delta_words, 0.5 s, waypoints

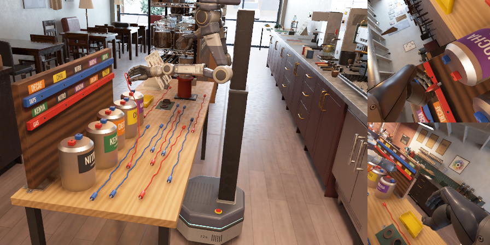R 1 336 2174, -42 88 -24, -84 -47 -26, 26, tips 15 26 124, 21 68 125, 4 67 125, -12 68 122, -28 70 109. L -283 451 1736, -89 30 -34, 36 0 -93, 11, tips 15 -33 124, 22 -59 126, 4 -58 126, -13 -52 122, -27 -52 109. Base. Camera 734, 2 37 93, 100 -4 0

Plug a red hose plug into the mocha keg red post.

R right 0 close 1t500500499i500500500m500500500r500500500l500500500 L right 3 down 11 away 1 tipnear 2 tipleft 6 close 10t503471488i498519492m501510496r501502499l500500500 B500500500
